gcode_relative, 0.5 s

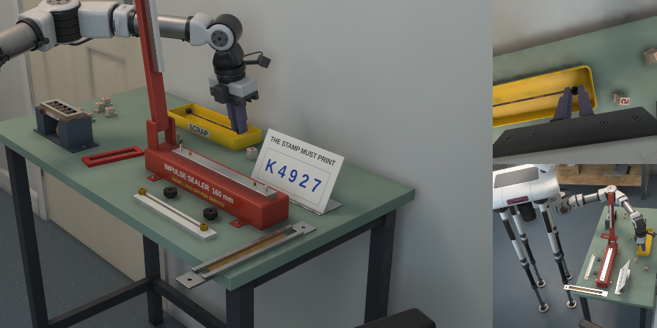R 709 -414 40, 14 -8 -99, -43 -90 1, 13. Base. Camera -671 -1011 609, 84 35 -40, 39 -92 -1

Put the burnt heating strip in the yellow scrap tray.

G91 G1 X-0.1 Y0.2 Z-13.5 A-0.3 B-0.4 C-0.1 S27.8
